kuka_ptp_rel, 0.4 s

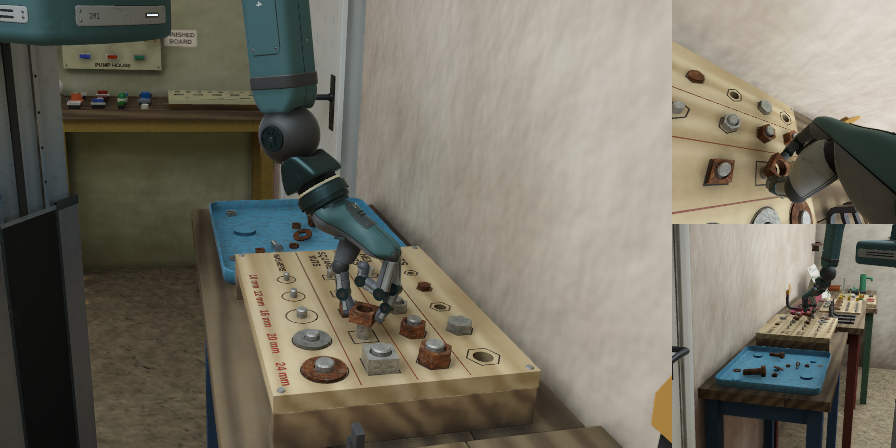R joints 10 71 101 -29 -11, 591 -87 114, 0 -12 -99, 100 -3 0, 14, tips 15 28 124, 15 68 125, 6 45 62. Torso joints 906. Base. Camera 817 -826 486, -32 89 -32, 93 36 5

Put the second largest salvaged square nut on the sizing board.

PTP_REL {A1 0.24, A2 2.90, A3 -2.40, A4 -0.20, A5 1.95}
GRIP(0.0)
